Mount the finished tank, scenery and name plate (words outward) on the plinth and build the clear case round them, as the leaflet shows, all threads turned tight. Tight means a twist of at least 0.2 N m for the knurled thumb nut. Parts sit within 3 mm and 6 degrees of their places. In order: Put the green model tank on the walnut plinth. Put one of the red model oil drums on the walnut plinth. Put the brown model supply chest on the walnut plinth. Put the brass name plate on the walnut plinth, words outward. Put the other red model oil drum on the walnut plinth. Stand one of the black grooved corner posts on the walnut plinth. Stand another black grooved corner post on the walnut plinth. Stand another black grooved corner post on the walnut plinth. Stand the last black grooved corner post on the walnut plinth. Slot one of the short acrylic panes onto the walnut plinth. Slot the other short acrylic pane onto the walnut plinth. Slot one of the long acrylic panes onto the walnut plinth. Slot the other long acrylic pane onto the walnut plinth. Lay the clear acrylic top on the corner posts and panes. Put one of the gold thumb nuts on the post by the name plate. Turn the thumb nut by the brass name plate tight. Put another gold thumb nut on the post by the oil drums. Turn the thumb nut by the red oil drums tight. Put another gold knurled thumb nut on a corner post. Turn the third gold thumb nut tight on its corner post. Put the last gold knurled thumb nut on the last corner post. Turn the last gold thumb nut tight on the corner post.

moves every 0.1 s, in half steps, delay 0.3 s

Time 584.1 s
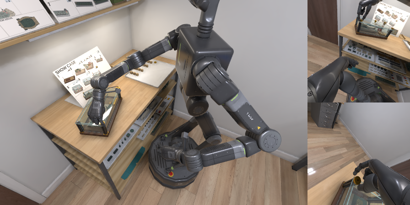C544 R428672379497600496490496401005t498533624i530561625m507544571r490542563l479540557e471626470 L521690357513566574598479502096t515512623i521394624m504394625r487393622l472396602e613639337

Ri495491497
Rt514510498i494491496
Rt514511497i494491495
Rt514513496i494490495
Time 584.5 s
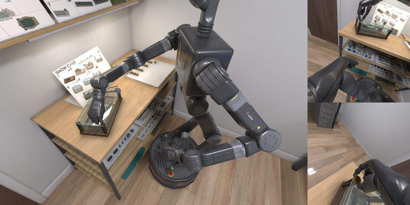C544 R428672379497600496490496401002t501534624i527558625m507544571r490542563l479540557e471626470 L521690357513566574598479502096t515512623i521394624m504394625r487393622l472396602e613639337

Rt513514495i494489495
Rt513515495
Ri496487496
hold
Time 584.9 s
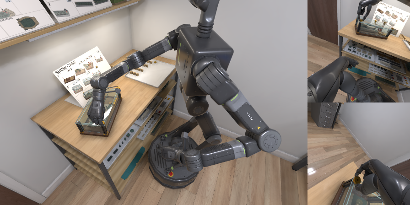C544 R428672379497600496490496401008t507530625i522562625m507544571r490542563l479540557e471626470 L521690357513566574598479502096t515512623i521394624m504394625r487393622l472396602e613639337

Rt502498499i498503500
Rt500495500i500506500
Rt499496500i502505500
Rt493499500i507502500
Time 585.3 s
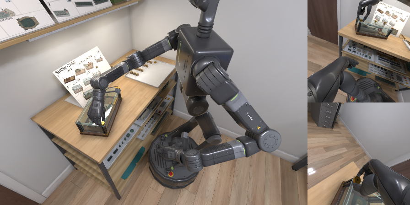C544 R428672379497600496490496401010t515529624i515564626m507544571r490542563l479540557e471626470 L521690357513566574598479502096t515512623i521394624m504394625r487393622l472396602e613639337

Rt487503500i512497500
Rt485507500i514493500
Rt490508500i509492500
Rt499510499i501491498
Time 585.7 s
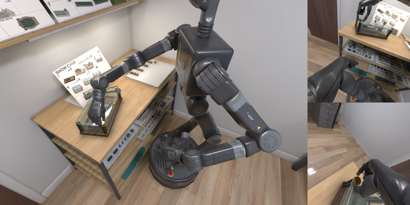C544 R429672379497600496490496401016t508525624i522568626m507544571r490542563l479540557e471626470 L521690357513566574598479502096t515512623i521394624m504394625r487393622l472396602e613639337

Rt508513499i494487497
Rt512515498i492486496
Rt514510499i495491497
hold
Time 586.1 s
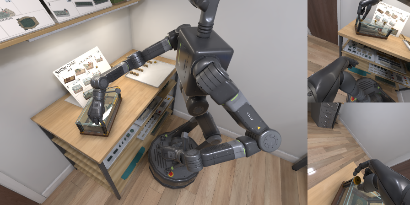C544 R428672379497600496490496401003t499534624i529559625m507544571r490542563l479540557e471626470 L521690357513566574598479502096t515512623i521394624m504394625r487393622l472396602e613639337

Rt513510498i495491496
Rt513511497
Rt513512496i493490495
Rt513513495
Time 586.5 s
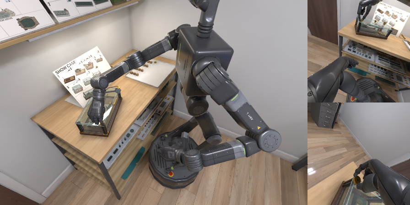C544 R428672379497600496490496401004t503533625i527559625m507544571r490542563l479540557e471626470 L521690357513566574598479502096t515512623i521394624m504394625r487393622l472396602e613639337

Rt513515495i495488495
Ri496487496
Rt510516495
Rt503499500i497502500
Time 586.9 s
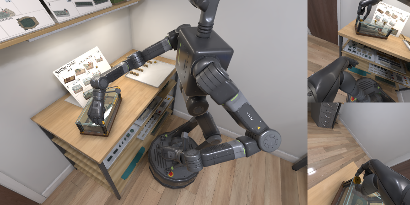C544 R428672379497600496490496401009t508529624i520562625m507544571r490542563l479540557e471626470 L521690357513566574598479502096t515512623i521394624m504394625r487393622l472396602e613639337

Rt501496500i499505500
Rt500496500i501505500
Rt496498499i505503499
Rt489501500i510499500
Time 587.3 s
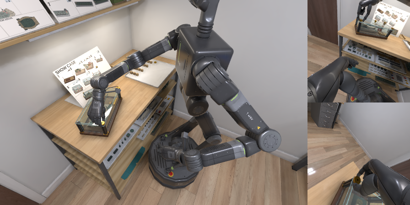C544 R428672379497600496490496401012t514528625i515565626m507544571r490542563l479540557e471626470 L521690357513566574598479502096t515512623i521394624m504394625r487393622l472396602e613639337

Rt485505500i513495500
Rt487508500i512493500
Rt495510499i505492499
Rt505512499i497489498
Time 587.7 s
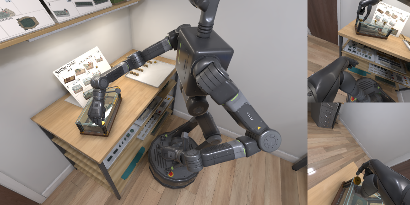C544 R429672379498600496490496401014t504526625i525567626m507544571r490542563l479540557e471626470 L521690357513566574598479502096t515512623i521394624m504394625r487393622l472396602e613639337

Rt511514498i492485496
Rt514510499i494489497
Ri495491497
Rt513509498i495491496
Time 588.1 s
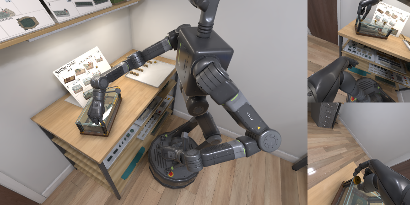C544 R428672379497600496490496401001t500535624i528558625m507544571r490542563l479540557e471626470 L521690357513566574598479502096t515512623i521394624m504394625r487393622l472396602e613639337

Rt513511498i494491496
Rt513512496i494490495
Rt513513496i494489495
R500500502t513514495
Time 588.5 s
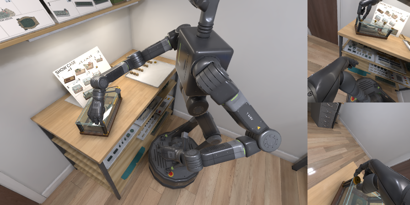C544 R428672379497600496490496401005t504532624i525560625m507544571r490542563l479540557e471626470 L521690357513566574598479502096t515512623i521394624m504394625r487393622l472396602e613639337

Rt512515495i496487495
hold
Rt504500500i497502500
Rt502498500i499504500
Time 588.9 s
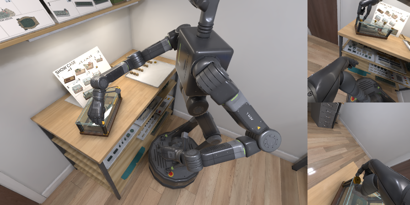C544 R428672379497600496490496401009t510529624i519563625m507544571r490542563l479540557e471626470 L521690357513566574598479502096t515512623i521394624m504394625r487393622l472396602e613639337

Rt501496500i499506500
Rt499497500i502504500
Rt492499499i508501500
Rt486504500i513496500
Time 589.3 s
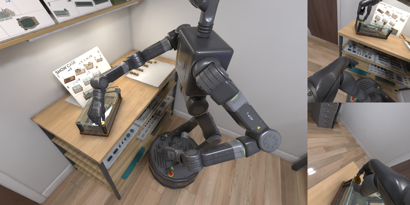C544 R428672379498600496490496401014t514527624i515566625m507544571r490542563l479540557e471626470 L521690357513566574598479502096t515512623i521394624m504394625r487393622l472396602e613639337

Rt485507500i513493500
Rt492509500i508492500
Rt501511499i500490498
Rt510514498i494486496
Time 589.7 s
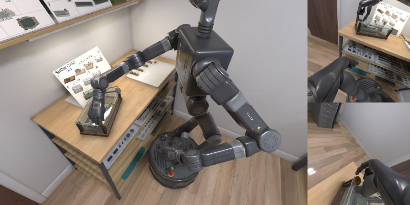C544 R429672379498600496490496401014t504526624i526567625m507544571r490542563l479540557e471626470 L521690357513566574598479502096t515512623i521394624m504394625r487393622l472396602e613639337

Rt512515498i492485496
Rt513509499i494491497
Rt513509499
Rt514510498i495491496
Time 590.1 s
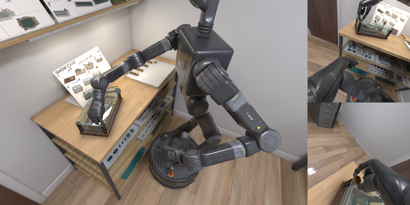C544 R428672379497600496490496401001t500535624i528557624m507544571r490542563l479540557e471626470 L521690357513566574598479502096t515512623i521394624m504394625r487393622l472396602e613639337

Rt514511497i495490496
Rt513513496i494490495
Rt513514495i494489495
Rt512515495i494488495
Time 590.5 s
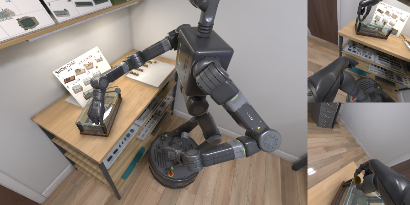C544 R428672379497600496490496401005t504532625i526559625m507544571r490542563l479540557e471626470 L521690357513566574598479502096t515512623i521394624m504394625r487393622l472396602e613639337

Rt511516495
hold
Rt502499499i499503500
Rt501496499i500506500
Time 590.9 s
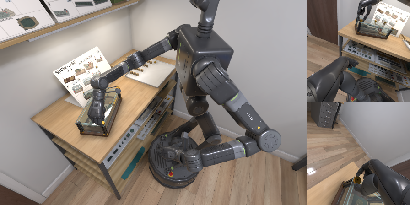C544 R428672379497600496490496401010t513529625i516564625m507544571r490542563l479540557e471626470 L521690357513566574598479502096t515512623i521394624m504394625r487393622l472396602e613639337

Rt499496499
Rt494498500i505503500
Rt488502500i511498500
Rt485506500i514494500
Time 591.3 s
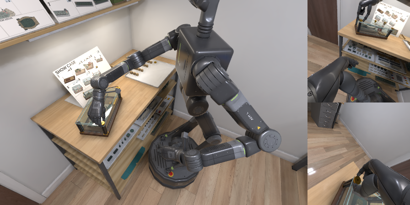C544 R428672379498600496490496401015t515526624i515567625m507544571r490542563l479540557e471626470 L521690357513566574598479502096t515512623i521394624m504394625r487393622l472396602e613639337

Rt489508500i511492500
Rt497510500i503491499
Rt507513499i496488497
Rt511515498i492485496
